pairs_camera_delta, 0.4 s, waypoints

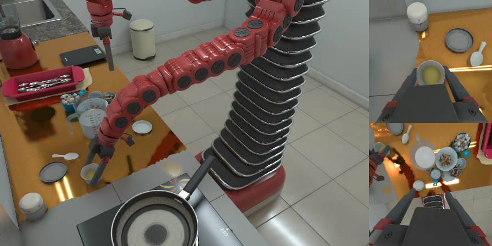R -262 -219 1050, 1 76 65, -26 -63 73, 80. L -311 169 976, -47 82 33, -52 -56 65, 65. Camera 799, 0 -75 -66

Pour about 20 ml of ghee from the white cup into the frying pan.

R: position x=+0 y=+0 z=+0 | L: position x=+0 y=+0 z=+0 rotation rx=+0.0 ry=+0.1 rz=+0.0 grip=-3
